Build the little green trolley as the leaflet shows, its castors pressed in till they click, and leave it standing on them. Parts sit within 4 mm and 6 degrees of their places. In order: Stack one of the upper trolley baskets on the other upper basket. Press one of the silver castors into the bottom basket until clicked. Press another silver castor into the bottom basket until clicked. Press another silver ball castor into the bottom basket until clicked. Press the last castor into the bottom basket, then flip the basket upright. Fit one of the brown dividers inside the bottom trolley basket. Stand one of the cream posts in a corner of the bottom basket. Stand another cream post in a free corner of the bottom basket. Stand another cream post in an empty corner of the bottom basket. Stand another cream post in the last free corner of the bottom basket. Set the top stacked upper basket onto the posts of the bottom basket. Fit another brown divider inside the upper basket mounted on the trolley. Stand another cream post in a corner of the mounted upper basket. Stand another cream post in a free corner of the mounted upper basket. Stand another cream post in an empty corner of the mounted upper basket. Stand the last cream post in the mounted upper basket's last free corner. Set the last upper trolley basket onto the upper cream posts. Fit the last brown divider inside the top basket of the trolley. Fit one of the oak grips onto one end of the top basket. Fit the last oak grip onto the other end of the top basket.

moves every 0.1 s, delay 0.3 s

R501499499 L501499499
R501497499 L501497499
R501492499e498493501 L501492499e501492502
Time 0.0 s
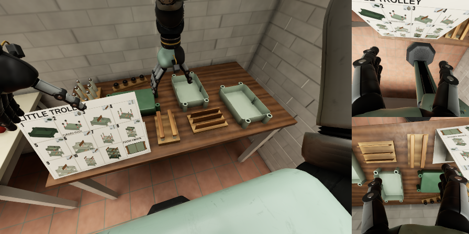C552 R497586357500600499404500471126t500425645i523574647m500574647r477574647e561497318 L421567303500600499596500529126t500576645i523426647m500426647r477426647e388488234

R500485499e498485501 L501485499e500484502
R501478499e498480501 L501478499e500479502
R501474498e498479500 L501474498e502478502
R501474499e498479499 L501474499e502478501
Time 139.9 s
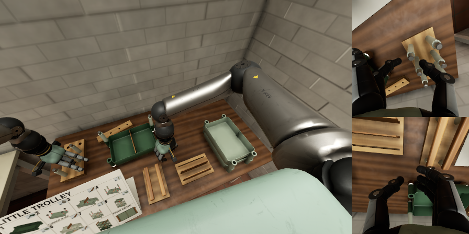C552 R491668319500600500415500447027t500477645i523522647m500522647r477521646e554565336 L365672307500600499401500513038t500529645i523400631m500473647r477397629e363555247

hold
L501504499t500497500i500498498m500503499
L501512499m500507498r500501501
L500520499501501501500t500487497i500501500m500522493r500505504
L500525500t500499500i500497497m500500501r500501500
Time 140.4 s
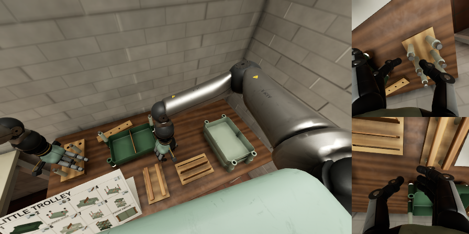C552 R491668319500600500415500447027t500477645i523522647m500522647r477521646e554565336 L365672307500600499401500512038t500529645i523400631m500473647r477397629e363556247

L501524499t500501501i500497498m500494502r500499499
L501519499i500495495
L501511500
L501504500
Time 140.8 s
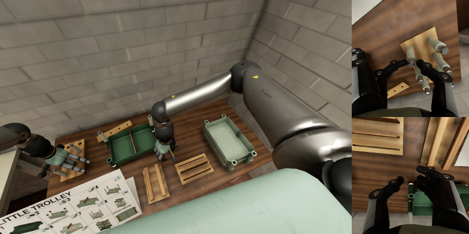C552 R491668319500600500415500447027t500477645i523522647m500522647r477521646e554565336 L364682307500600500401500513023t500523644i523402633m500483645r477400631e365561250

L501500499
hold
L501498499
hold
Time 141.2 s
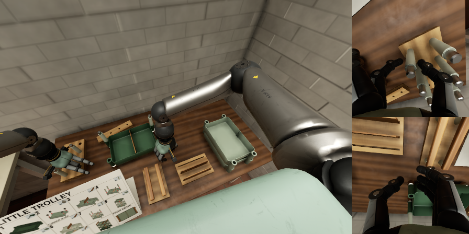C552 R491668319500600500415500447027t500477645i523522647m500522647r477521646e554565336 L364687307500600500401500513032t500525645i523398629m500476646r477397629e366563251

hold
hold
L501498500
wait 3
L501500499t500496500m500503500
Lt500495500m500505500
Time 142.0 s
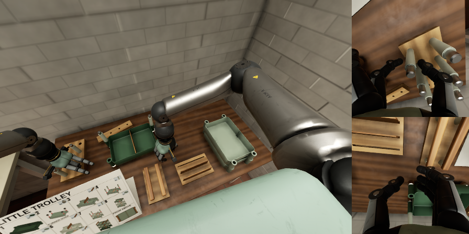C552 R491668319500600500415500447027t500477645i523522647m500522647r477521646e554565336 L364686307500600500401500513032t500525645i523398629m500476646r477397629e366563251

Lt500495500
Lt500495500m500505500
Lt500495500m500505500
Lt500495500m500505500
Lt500493497i500500501m500511496r500501501
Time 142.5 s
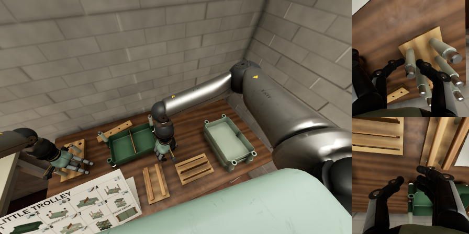C552 R491668319500600500415500447027t500477645i523522647m500522647r477521646e554565336 L364687307500600500401500513022t500520645i523398629m500481646r477397629e366563251

Lt500477488i500502502m500535480r500505504
Lt500464476i500506505m500551459r500506505
R503499500 L501497499t500461472i500506505m500554452r500506505
R510500502 L502486499t500461473i500506505r500506505e499491501
R518500504 L503472500t500463474i500506505r500506505
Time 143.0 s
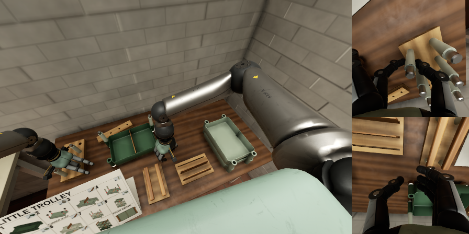C552 R491668319500600500415500447027t500477645i523522647m500522647r477521646e554565336 L364687307500600500401500513015t500516644i523399630m500484646r477400631e366563251

R526500506 L507461502t500467479i500507505m500551460r500507505
R530500508 L514455503t500471484i500507504m500546468r500507504
R526500507 L526458507t500473486i500507504m500544471r500507504
R520500505501500500500 L536465511t500469482i500507504m500548464r500507504
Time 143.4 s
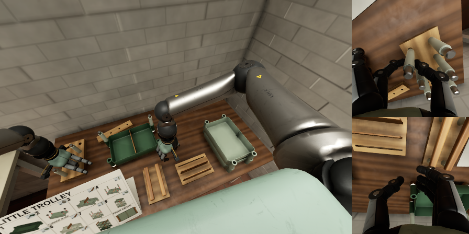C552 R496668320500600500415500447027t500477645i523522647m500522647r477521646e562564336 L365679307500600500401500513014t500515643i523406636m500484646r477407637e364557248

R512501502 L544477515t500466478i500507504m500552458r500507504e508490520
L549486517500499500500t500462474i500507504m500554451e512493527
R501499500 L550492517i500507503
L551494517m500554452r500502501
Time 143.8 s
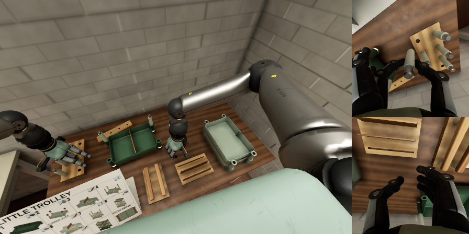C552 R505669324500600500415500447027t500477645i523522647m500522647r477521646e570564336 L377662312499600501401499513014t500515643i523415641m500484646r477416642e364551250

L551495516t500463475
L551494516500500499500
Re499501500 L551494516e525500534
L550494516e528498533
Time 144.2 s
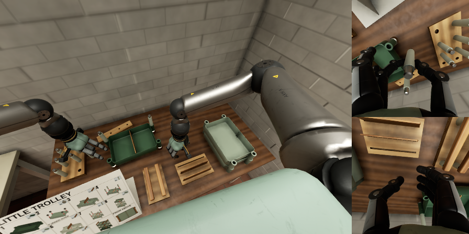C552 R506669324500600500415501447027t500477645i523522647m500522647r477521646e570564336 L401659320499600501401499512014t500515643i523423645m500484646r477420645e371551263

L550494517500499500500
L551495517
L550495517
L550495516
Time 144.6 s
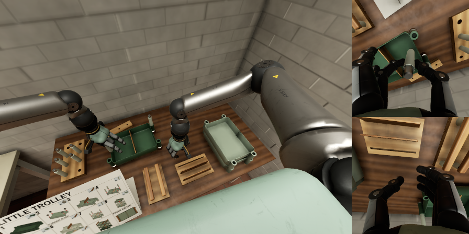C552 R506670324500600500415501447027t500477645i523522647m500522647r477521646e569564335 L423658328500600500401500512014t500515643i523423645m500484646r477420645e382552276

Re500500501 L549494516e538501527
L550494516e541500526
L550494516e543500523
L550495516501499500500
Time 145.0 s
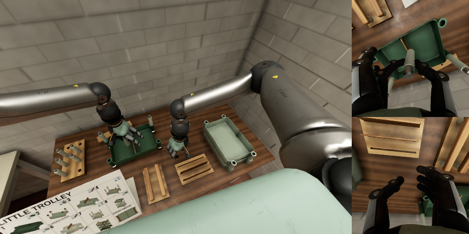C552 R506670323500600500415501447027t500477645i523522647m500522647r477521646e569564335 L442656334500600500401500511014t500515643i523423645m500484646r477420645e397553289

L548496516
L544497515e546496515
L531505510e537496511
L517512505
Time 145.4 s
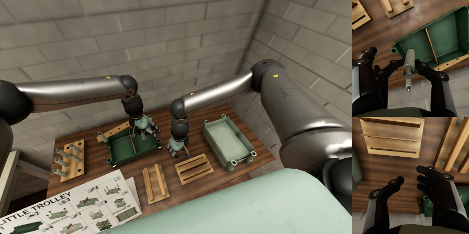C552 R506669323500600500415500447027t500477645i523522647m500522647r477521646e569563335 L464654342500600500401500511014t500515643i523423645m500484646r477420645e416553298

L506511501
hold
hold
hold
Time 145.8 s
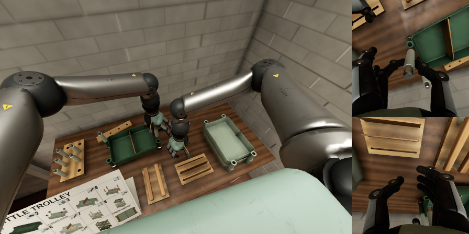C552 R505669323500600500415500447027t500477645i523522647m500522647r477521646e568563335 L476657346499600500401499510014t500515643i523423645m500484646r477420645e427553301

Lm500554451
hold
L498499498
R499499499
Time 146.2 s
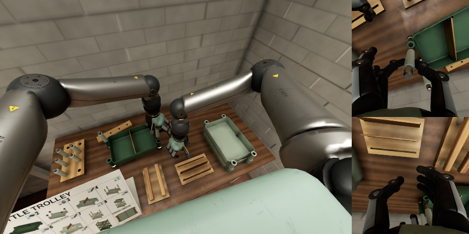C552 R506669323500600500415500447027t500477645i523522647m500522647r477521646e569563335 L476658347500600501401500510014t500515643i523423645m500484646r477420645e427553301

hold
hold
hold
L498506496499500497500
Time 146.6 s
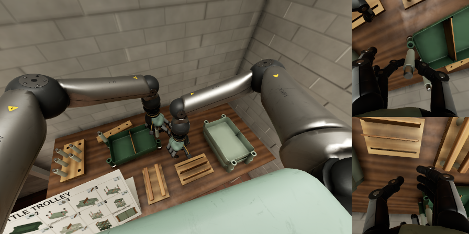C552 R506669323500600500415500447027t500477645i523522647m500522647r477521646e569563335 L476658346500600501401500510014t500515643i523423645m500484646r477420645e426553301

L497513493498500495500
L497515494499500496500
L498513497500500498500
L499510498
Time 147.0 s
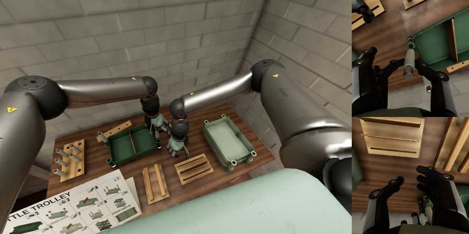C552 R505669323500600500415500447027t500477645i523522647m500522647r477521646e569563335 L475661345503600499401503510014t500515643i523423645m500484646r477420645e424556300

L500508499
L500508499
L500509499
L499509499
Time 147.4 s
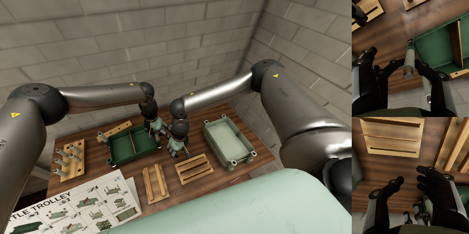C552 R505669323500600500415500447027t500477645i523522647m500522647r477521646e569563335 L475666345505600499401505510014t500515643i523423645m500484646r477420645e423559300

L499508498
L500505498
R499500499 Lt500464476m500555450
hold
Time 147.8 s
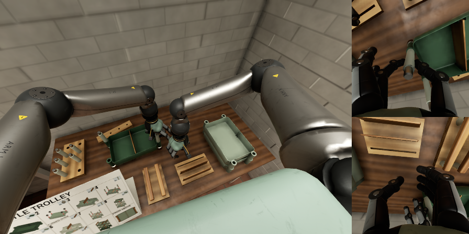C552 R505669324500600500415500447027t500477645i523522647m500522647r477521646e569563336 L475669345505600499401505510014t500515643i523423645m500484645r477420645e424561300

hold
Lt500472484m500547466
L499504498t500490496m500519492
Lt500501500m500501500
Lm500500501
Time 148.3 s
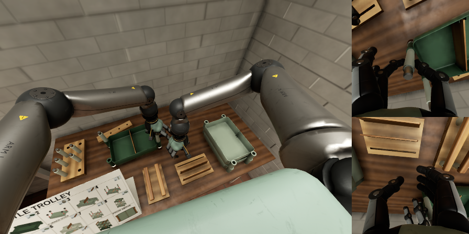C552 R505669324500600500415500447027t500477645i523522647m500522647r477521646e569563336 L475669345505600499401505510015t500515643i523423645m500483646r477420645e424561301

L500503498m500501500
Lt500501500m500500499
L500498498t500503500i500498499m500498499r500499499
L499496498500500500500t500509501i500490495m500493500r500491495
L499486499t500511501i500486493m500492500r500486492
